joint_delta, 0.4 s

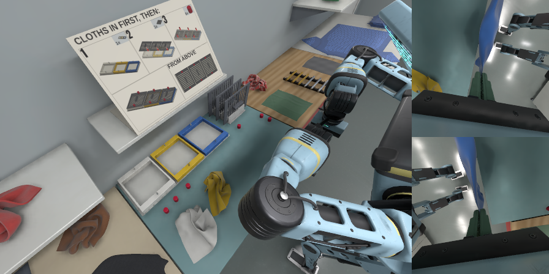R joints 120 25 -90 130 97 -89 14, 321 -62 166, -1 0 -100, 100 0 -1, 2. L joints 140 41 -110 139 102 -75 3, 318 155 165, -1 2 -100, -100 -1 1, 2. Torso joints 429. Base. Camera 280 601 821, 50 -41 -76, -71 -69 -9

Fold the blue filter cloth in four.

R500500500500500500500499 L500500500500500500500499 B500500500
